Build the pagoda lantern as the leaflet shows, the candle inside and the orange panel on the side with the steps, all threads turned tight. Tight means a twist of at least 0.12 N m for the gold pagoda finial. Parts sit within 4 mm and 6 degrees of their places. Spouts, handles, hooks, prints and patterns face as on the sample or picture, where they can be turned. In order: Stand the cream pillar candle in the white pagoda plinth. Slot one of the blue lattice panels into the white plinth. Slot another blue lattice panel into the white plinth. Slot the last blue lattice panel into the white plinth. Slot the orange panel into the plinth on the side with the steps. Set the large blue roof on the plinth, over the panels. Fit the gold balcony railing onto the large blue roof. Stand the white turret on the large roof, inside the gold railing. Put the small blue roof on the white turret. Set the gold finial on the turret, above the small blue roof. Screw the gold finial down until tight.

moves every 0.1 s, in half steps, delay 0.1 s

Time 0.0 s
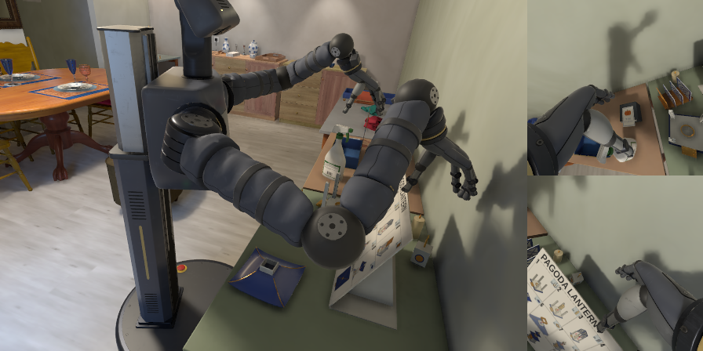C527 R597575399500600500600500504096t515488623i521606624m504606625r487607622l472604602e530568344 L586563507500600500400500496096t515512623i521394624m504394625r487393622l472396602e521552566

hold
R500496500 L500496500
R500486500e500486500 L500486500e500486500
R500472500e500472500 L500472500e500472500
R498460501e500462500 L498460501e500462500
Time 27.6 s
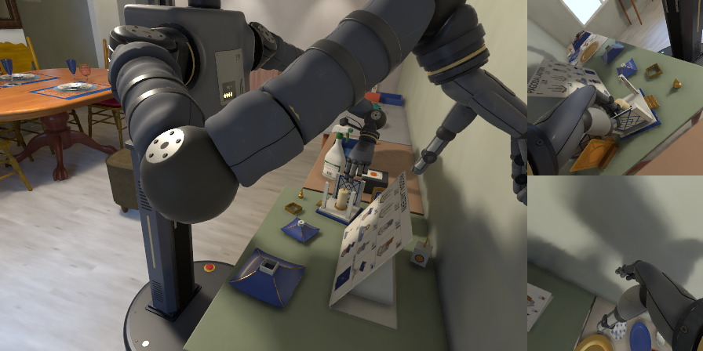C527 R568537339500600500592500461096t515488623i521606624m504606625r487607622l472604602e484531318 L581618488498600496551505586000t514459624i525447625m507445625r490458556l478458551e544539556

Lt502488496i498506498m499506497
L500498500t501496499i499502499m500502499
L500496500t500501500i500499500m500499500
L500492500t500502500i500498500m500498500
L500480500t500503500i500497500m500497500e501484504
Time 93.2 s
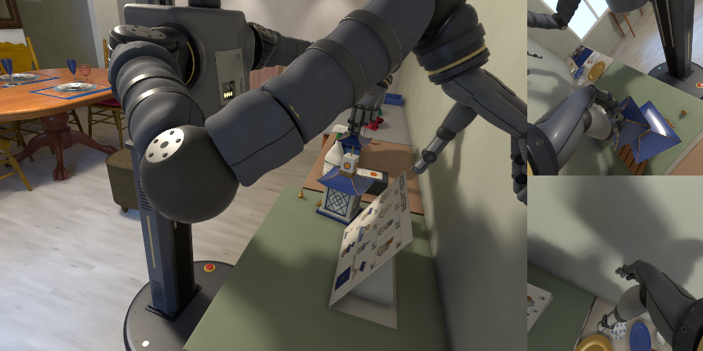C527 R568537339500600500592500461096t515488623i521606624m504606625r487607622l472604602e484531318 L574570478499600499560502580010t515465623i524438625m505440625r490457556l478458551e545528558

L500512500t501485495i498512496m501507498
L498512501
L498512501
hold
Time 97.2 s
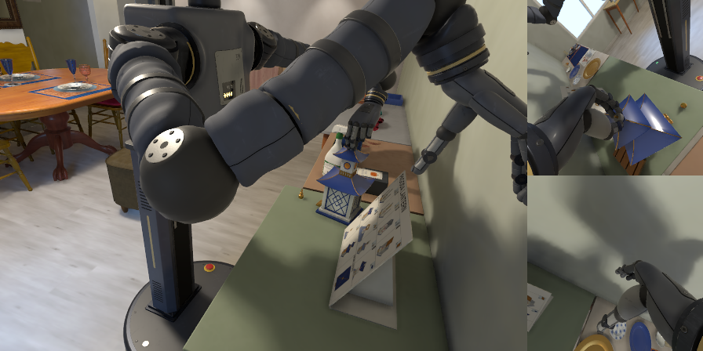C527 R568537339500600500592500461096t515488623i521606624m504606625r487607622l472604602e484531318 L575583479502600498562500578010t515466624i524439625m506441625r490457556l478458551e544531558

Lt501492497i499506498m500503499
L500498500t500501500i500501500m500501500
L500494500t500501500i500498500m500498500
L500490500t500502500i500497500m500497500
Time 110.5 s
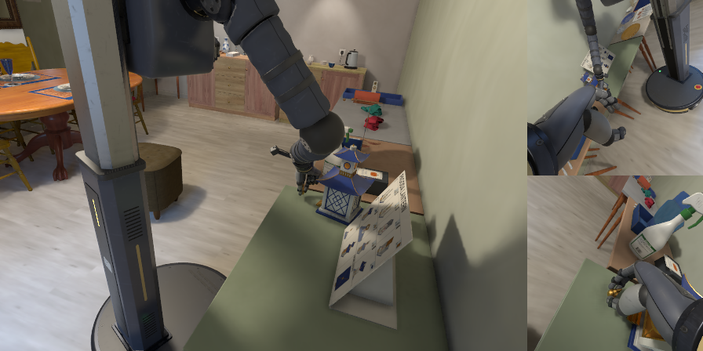C527 R542637498500600500545500589011t515534624i523561625m506561625r490541557l478541552e533549407 L444546567502600501449500586036t515479624i524428625m506428625r490460566l478461559e359497566

R518402490500460500500
R525400484498446501500
R528408481498444501500r499501499
R526416481498448501500e569384501
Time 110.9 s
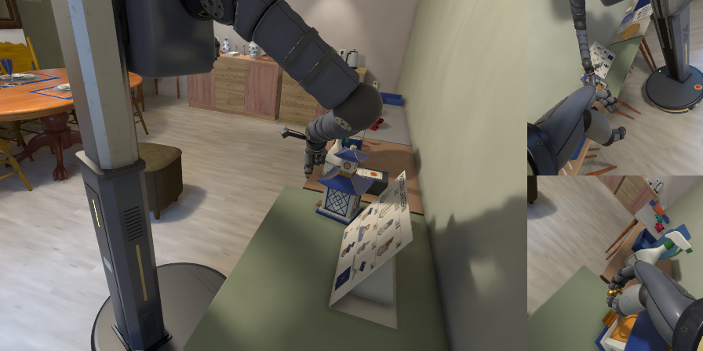C527 R545619497501600500521500598011t515534624i523561625m506561625r490542557l478541551e548533402 L444546567502600501449500586036t515479624i524428625m506428625r490460566l478461559e359497566

R523422483500452500500e556390510
R522428486500456500500e541404508
R522432486498458501500e524428501
R522430486498454501500
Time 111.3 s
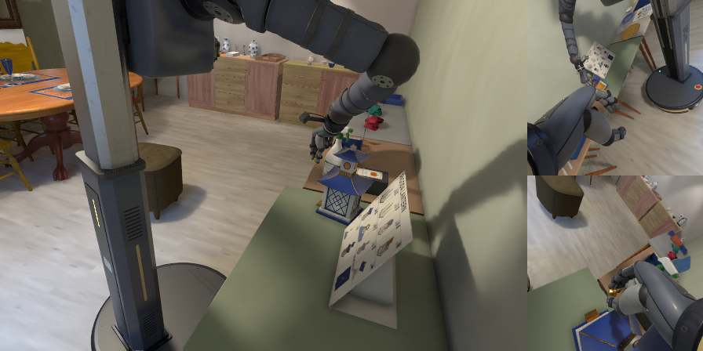C527 R551601493501600500482501598011t515534624i523561625m506561625r490542556l478542551e559511403 L444546567502600501449500586036t515479624i524428625m506428625r490460566l478461559e359497566

R524420485500446503500
R527418482501438502500
R527432482501434502500
R528450484500434500500
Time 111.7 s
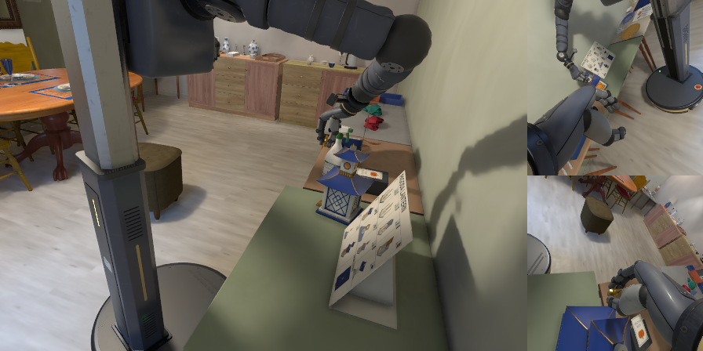C527 R556584489501600500444500583011t515534624i523561625m506561625r490542556l478542551e561503400 L444546567502600501449500586036t515479624i524428625m506428625r490460566l478461559e359496566

R530466483498434501500
R531474481498434501500e509494542
R530478483500434500500
R530476483499436498500
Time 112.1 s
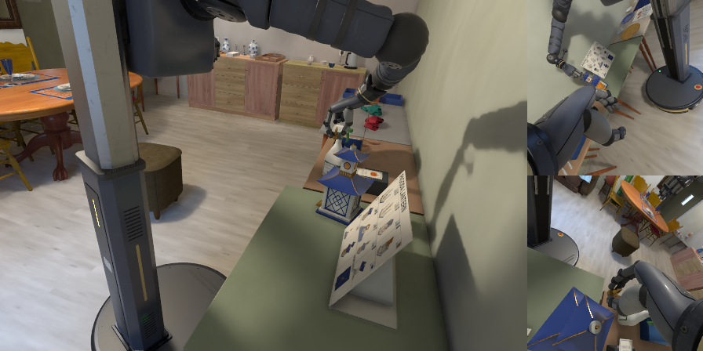C527 R562577486500600501412500547011t515534624i523561625m506561625r490542556l478542551e562503406 L444546567502600501449500586036t515479624i524428625m506428625r490460566l478461559e359496566

R528476481497436500500
R528476481497434500500
R530478483499434498500
R528482481499436498500e505488549
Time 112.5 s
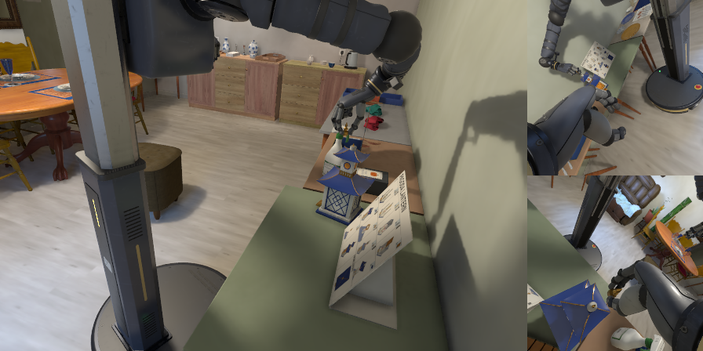C527 R568572482500600501400500501011t515534624i523561625m506561625r490542556l478542551e563502416 L444546567502600501449500586036t515479624i524428625m506428625r490460566l478461559e359497566

R527494482499440498500e502486543
R524508485499448498500
R513524491499466498500
R506528495500484500500
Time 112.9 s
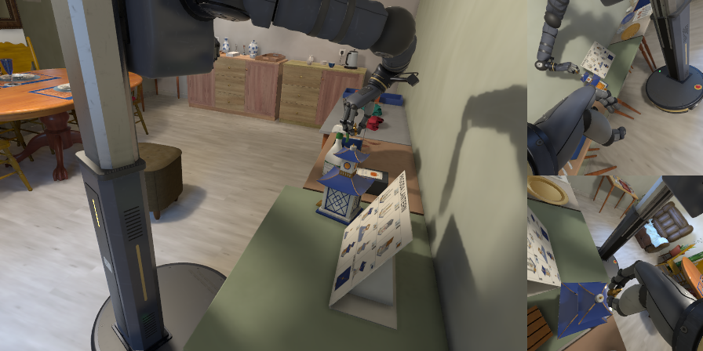C527 R574572479500600501408500461011t515534624i523561625m506561625r490542556l478542551e563500425 L444546567502600501449500586036t515479624i524428625m506428625r490460566l478461559e359497566

R503520497
R500506500
hold
Rt499509497r500501500
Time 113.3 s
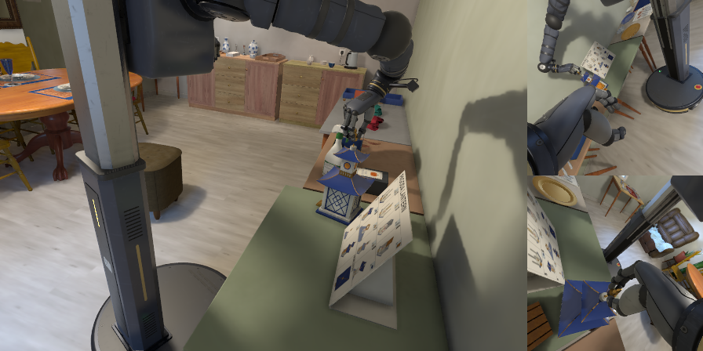C527 R574575478500600500409500458011t515534624i523561625m506561625r490542556l478542551e563502427 L444546567502600501449500586036t515479624i524428625m506428625r490460566l478461559e359497566

hold
hold
R503506500497500500500
R506512500496500501500
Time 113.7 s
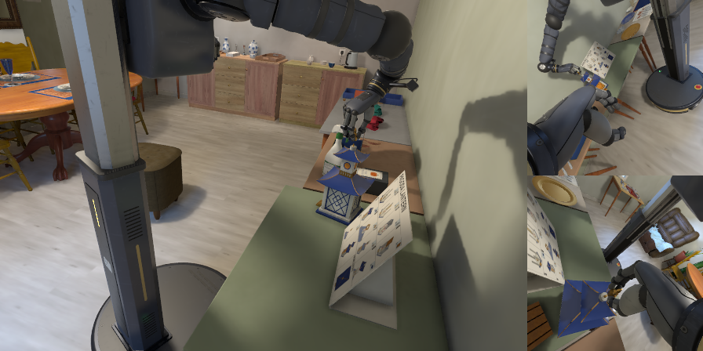C527 R574575478500600500409500458011t514534624i523560625m506561625r490543556l478542551e563502427 L444546567502600501449500586036t515479624i524428625m506428625r490460566l478461559e359497566

R506516500496500501500t502509498i500496499
R503516500
R500514500
R499514498
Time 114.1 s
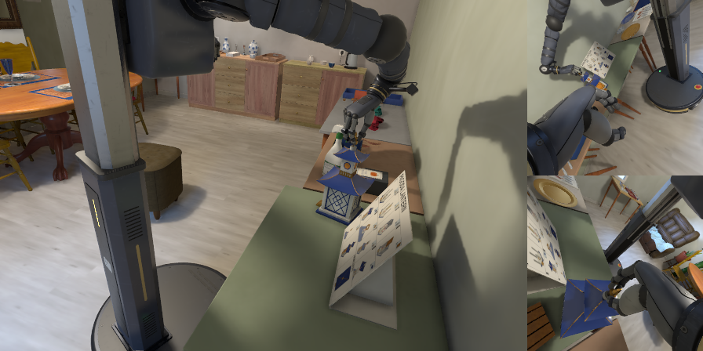C527 R575578478499600498409498458011t515534624i524561625m506561625r490543556l478542551e562504430 L444546567502600501449500586036t515479624i524428625m506428625r490460566l478461559e359497566

R500510500
R500504500
hold
hold
Rt501511496i499494498m499494497
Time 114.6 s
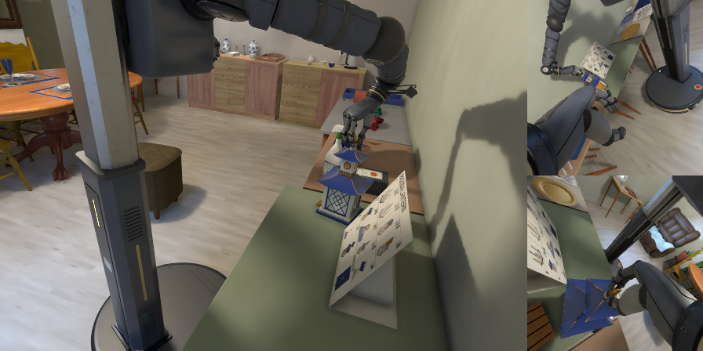C527 R575580478499600498409499458011t515534624i524561625m506561625r490543556l478542551e562505430 L444546567502600501449500586036t515479624i524428625m506428625r490460566l478461559e359497566

R502502499500504500500t502520493i498490497m499490496r500500501l500500501
R502502499500512500500t503524490i498488496m499488495
R500502500500522500500t503525490i498487496r500500499
R500502500500542500500m500488495r500500499l501500500
R500504500500560500500e503500461
